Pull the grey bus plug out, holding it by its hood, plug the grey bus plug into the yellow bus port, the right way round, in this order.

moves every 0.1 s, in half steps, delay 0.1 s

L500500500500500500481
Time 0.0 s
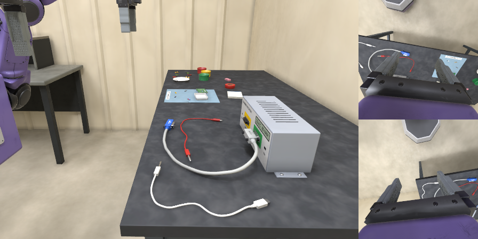C522 R429515350500600500502500600094e389494285 L458508469500600500502500600094e395490427

L509506495496498498500
L522514488490494495500
L546530476478486491500
L571546465465478486500
L592560456457472483500
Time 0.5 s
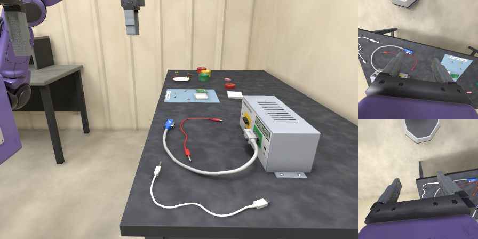C522 R429515350500600500502500600094e389494285 L464512466504600491496509600075e396490428

L605568449451470480500e536520513
L611568447449468477500e539524507
L613568445447468475500e538526503
L614566447447466475500e538526503
L614566450447466475500e538528500
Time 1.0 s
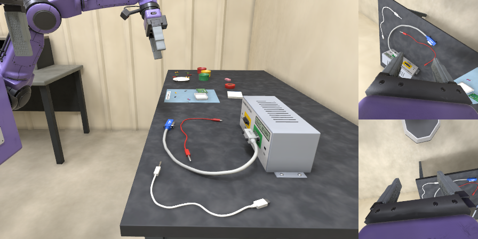C522 R430515350500600500502500600094e389494285 L488527454526587458478548585075e404494432

L614566452447466478500e540532499
L614564452447466478500e541536500
L614564452447466475500e541540500
L614564455447466475500e541544500
L612562457447466475500e544548503
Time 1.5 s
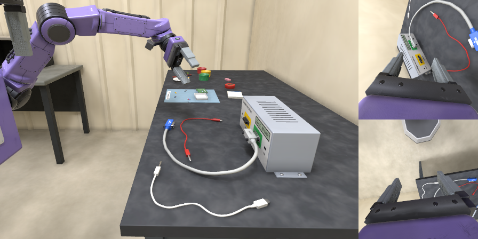C522 R430515350500600500502500600094e389494285 L514542443553557437472581551075e414502432

L609562459449466477500e545554505
L596564463454468480500e542556505
L578564469463474483500e538556503
L558564474472480487500
L542566478479484489500e526542514
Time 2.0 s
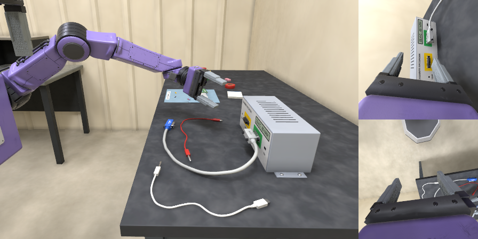C522 R430515350500600500502500600094e389494285 L536557434574525437478597513075e423515434

L532562482485488492500e521536516
L523552484489492494500e516530521
L515534489492494497500
L506516495
hold
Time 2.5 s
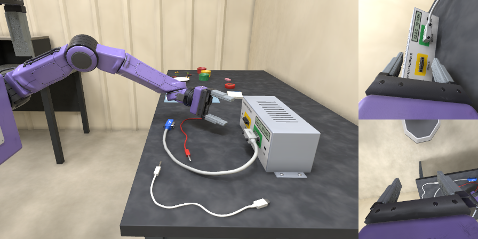C522 R430515350500600500502500600094e389494285 L543568430579514441482598501075e428523437

hold
hold
L500500497500500500471
L504504483500500497500
L506510462e505506493
L510516440500500494500e503508492
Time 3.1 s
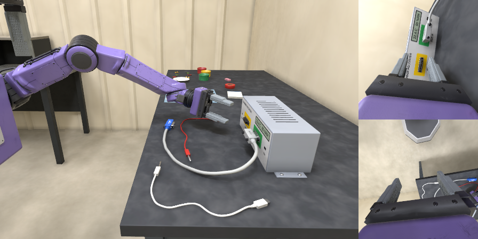C522 R430515350500600500502500600094e389494285 L543569430580514441483599500046e428523437

L512520427500500492500e505510490
L513522420500500492500e506516489
L513522420500500492496e509520489
L517518430500500492500e509526495
L522514444500500492500e511532500
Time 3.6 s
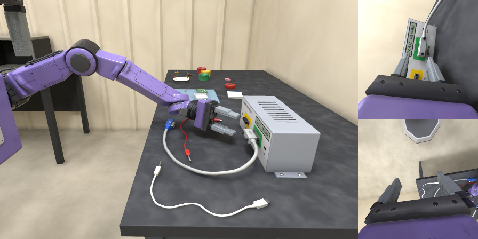C522 R430515350500600500502500600094e389494285 L546573413580509441489599500042e430526435

L526512460499500490500
L530510470499500490500
L528508480499500490500
L523504484
L513502491500498494500
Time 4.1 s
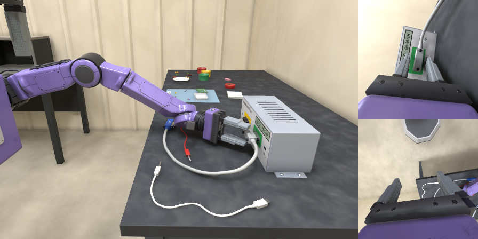C522 R430515350500600500502500600094e389494285 L552576404581503441496600500042e433536434

hold
hold
L500498500500500500460
L500498500500500500460
L500498500500500500460
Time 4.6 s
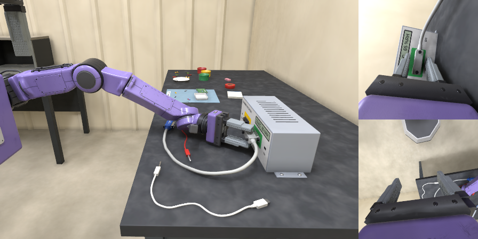C522 R430515350500600500502500600094e389494285 L554576402581501441499600500040e433539434

hold
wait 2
L494500500
L487500501
L482500501e495476513
L475500499e495474515
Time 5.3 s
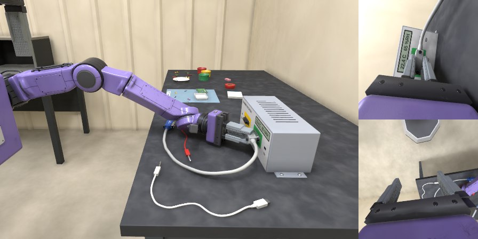C522 R430516350500600500502500600094e389494285 L554576402581501442499600500019e433538434

L469500499
L466498501
L472490514500504506500
L492476529500502506500
L501478545500502508500
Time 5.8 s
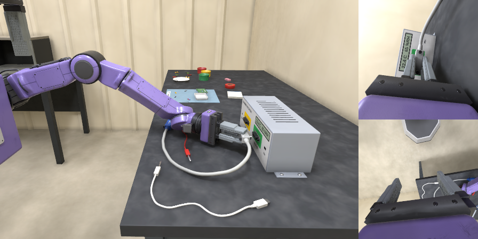C522 R429515350500600500502500600094e389494285 L549575403581502442498600500019e432532436

L501482554500500506500
L500486562
L500492568
L501500569
L501508567
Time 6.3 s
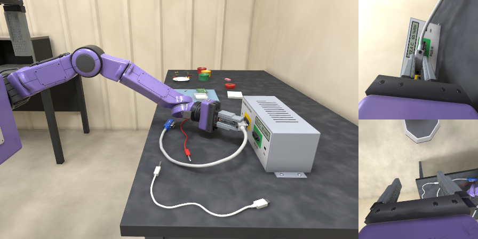C522 R429515350500600500502500600094e389494285 L549572416581505441494600500019e431529442

L500514559500500497500
L501518548500500494500e508528523
L503518538499502493500e506532516
L504516531
L505510520499500496500
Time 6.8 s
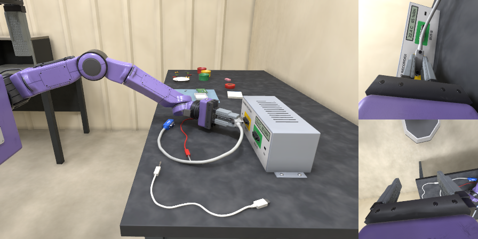C522 R430515350500600500502500600094e389494285 L549575428581503441497600500019e432534449

L502504509500500497500
hold
hold
hold
hold
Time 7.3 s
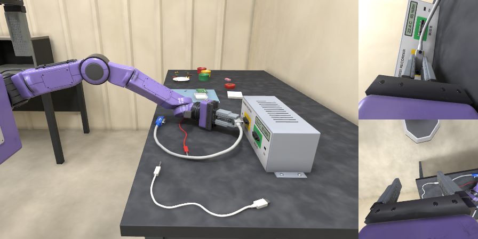C522 R430515350500600500502500600094e389494285 L550576431581501441499600500019e432537450

hold
L501498499
L504496499
L508498500
L510498502
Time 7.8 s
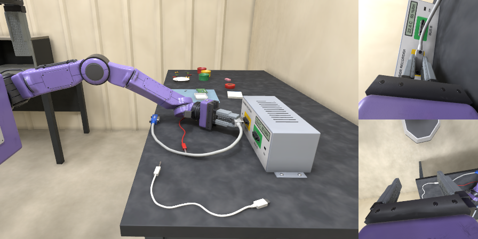C522 R430515350500600500502500600094e389494285 L550576431581501441499600500019e432537450

L511500498
L513498496
L517500495
L523498492
L529500490
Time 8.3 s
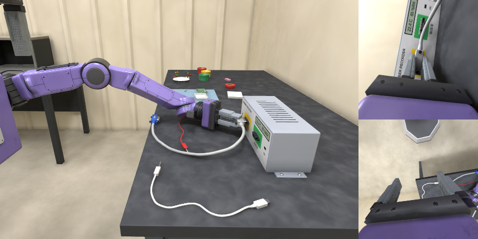C522 R429515350500600500502500600094e389494285 L553576431581501441498600500019e433541449

L533500489
L532500487
L522498488
R510504496 L513498493
L500498500
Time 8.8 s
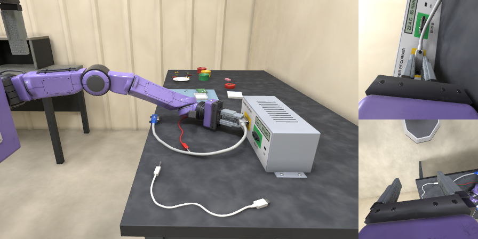C522 R428515351501600500501500600094e389494285 L554576431581501441499600500019e434547449

L493498501
R503500500 L490498501
L490498501
hold
R497500500 L489498502
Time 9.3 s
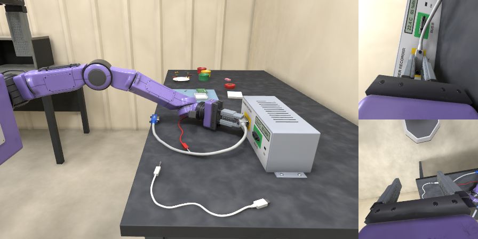C522 R430515350500600500502500600094e389494285 L554576431581501441499600500019e433542450

hold
R496498501
hold
L493498501
L497498500500500500525
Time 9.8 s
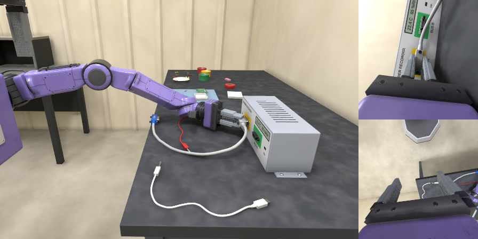C522 R430516350500600500502500600094e389494285 L554576431581501441499600500019e433542450

hold
L499500499
L501502499
R501502499 L500502500
L487496509500500503500
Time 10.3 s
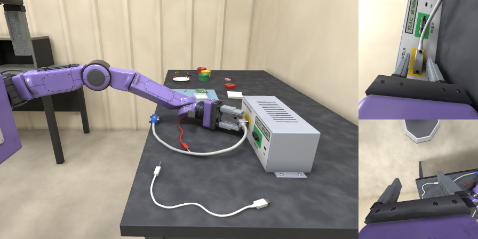C522 R429515350500600500502500600094e389494285 L554576431581501442499600500044e433542450

L472490520500500506531
L459480529501500510500
L453470535501502513500e476424509
L449452536501502516500
L449436536501500518500
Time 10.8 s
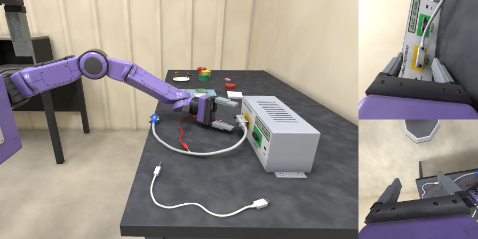C522 R430515350500600500502500600094e389494285 L547573436581505441493600500075e430531452

L452428533501500518500
L458434531501500518500
L468450524499502514500
L478466517501502510500
L488482508
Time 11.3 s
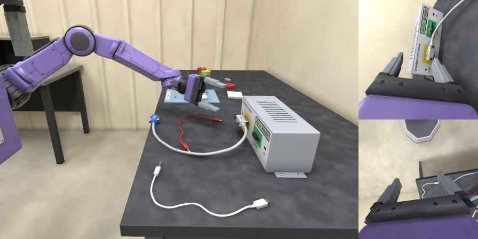C522 R429515350500600500502500600094e389494285 L537559443579516442480598500075e421514453

L496492504500500503500
hold
hold
hold
hold
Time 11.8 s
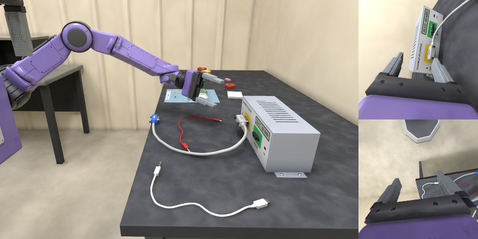C522 R430515350500600500502500600094e389494285 L536557444579518441478597500075e420512453

hold
hold
hold
hold
hold
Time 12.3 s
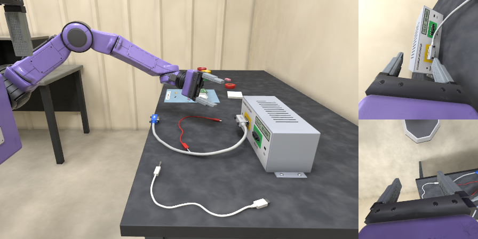C522 R430515350500600500502500600094e389494285 L536557444579518441478597500075e420512453

done
